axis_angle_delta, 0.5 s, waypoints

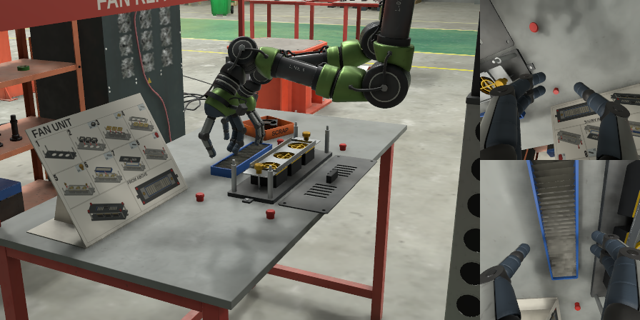R 617 -38 84, -1 0 -100, -100 0 1, 95, tips 0 -57 145, 12 56 147, -12 55 147. L 469 345 178, 0 0 -100, 42 91 0, 43, tips 0 31 145, 12 -30 147, -12 -30 147. Base. Camera -261 1616 647, 45 -83 -32, -88 -47 -1

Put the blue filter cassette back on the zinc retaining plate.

right position: -0.1 0.0 -5.4; rotation: 0.36 -0.67 0.65 0.7; gripper: 9.5; thumb: 0.0 0.0 0.0; index: 0.0 0.0 0.0; middle: 0.0 0.0 0.0
left position: 0.0 0.0 0.0; gripper: 4.4; thumb: 0.0 0.0 0.0; index: 0.0 0.0 0.0; middle: 0.0 0.0 -0.1
base: 0.0 0.0 0.0
